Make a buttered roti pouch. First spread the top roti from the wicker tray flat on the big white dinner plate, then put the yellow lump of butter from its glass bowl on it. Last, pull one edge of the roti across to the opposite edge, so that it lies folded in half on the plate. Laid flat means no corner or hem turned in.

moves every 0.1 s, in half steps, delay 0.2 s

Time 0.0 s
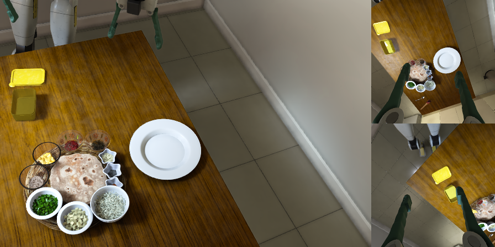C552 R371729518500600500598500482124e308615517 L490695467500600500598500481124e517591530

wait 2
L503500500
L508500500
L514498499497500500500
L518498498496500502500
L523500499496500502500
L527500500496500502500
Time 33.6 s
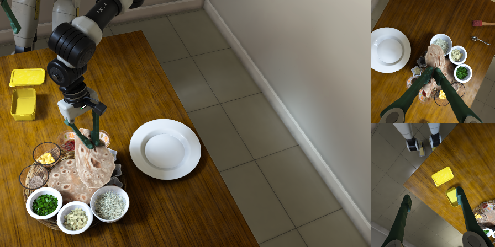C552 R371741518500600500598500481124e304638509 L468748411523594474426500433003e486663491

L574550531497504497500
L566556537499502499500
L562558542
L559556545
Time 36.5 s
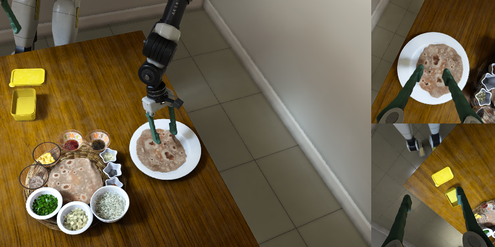C552 R371741518500600500598500482124e305638509 L519781446525591468422500438048e527669527

L407482476497504497500
L402492474497504497500
L401498473497506497500e450516448
L401498473497506497500
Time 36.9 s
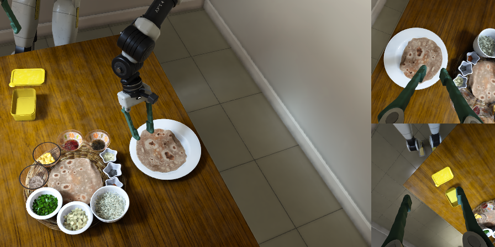C552 R371741518500600500598500482124e305638509 L499774441525590465419499441038e522670521

L402498474497506497500
L401498476497506497500
L402498474497506497500
L402498474497506497500
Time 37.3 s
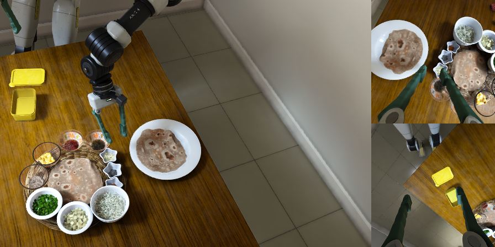C552 R371741518500600500598500482124e305638509 L477774435525589461417500445038e511674510

L401498476496506499500
L401498476496504499500e424510459
L402502474497504497500
L404506473497506497500
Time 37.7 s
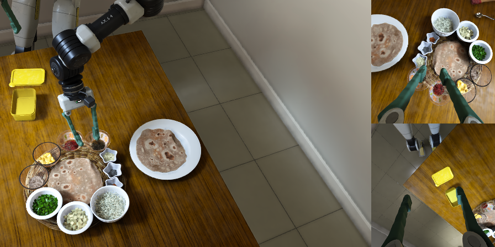C552 R371741518500600500598500482124e305638509 L455773429525587458414499449038e496679501

L405514477497506497500
L412518478496506499500
L432520483496504499500
L455518490
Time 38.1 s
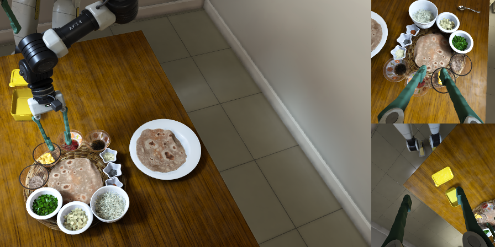C552 R371741518500600500598500482124e305638509 L434775424525586455412500452038e477681493

L477510496500502500500
hold
L500500500
hold
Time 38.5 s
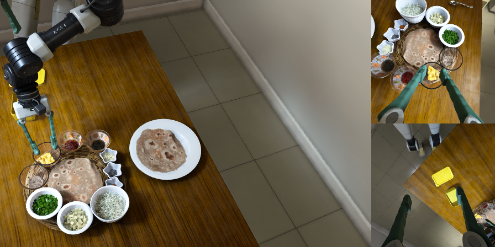C552 R371741518500600500598500482124e305638509 L425778422525585454412500453038e466684491

L500504500
L500516500
L500532500
L501538499
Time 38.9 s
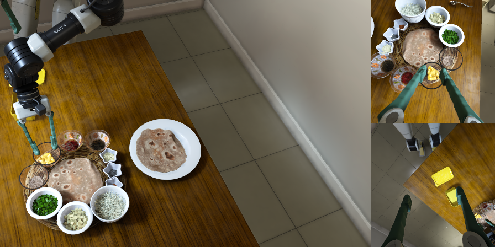C552 R371741518500600500598500482124e304638509 L425780422524585454412500453038e466685491

L501538499
L500534500
L501530501497500500496
L500522500
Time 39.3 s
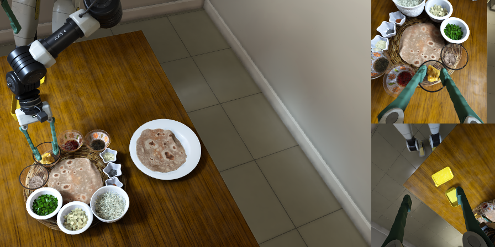C552 R371741518500600500598500482124e305638509 L426788422525585454412500453038e464688493

L500516500500500500492
L500512500
L500514500500502500495
L501516501
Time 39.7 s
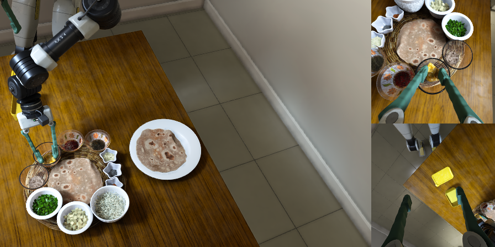C552 R371741518500600500598500482124e304638509 L426791421525585453412500453030e463690493

L501516501500500500492
L500518500
L500518500503500500490
L499518499
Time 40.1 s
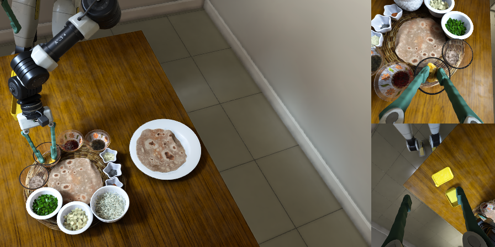C552 R371741518500600500598500482124e304638509 L425792421524585452411499454021e463690493

L499518499
L497518497
L497516497
L499512499500500500496
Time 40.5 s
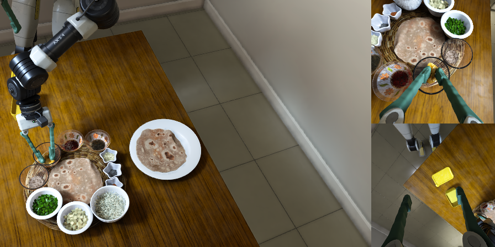C552 R371741518500600500598500482124e304638509 L425793421524585453411500454015e462690493

L499506499500500500490
L500504500
L500502500503500500495
L500502500
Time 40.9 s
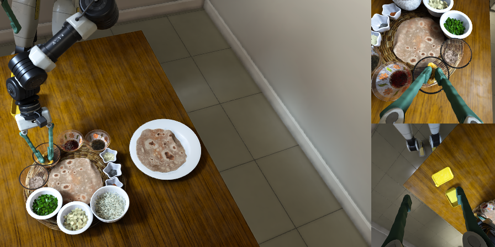C552 R371741518500600500598500482124e304638509 L424792421524585453411500454005e461690493

L500502500
L500498500
L501494501
L503490500
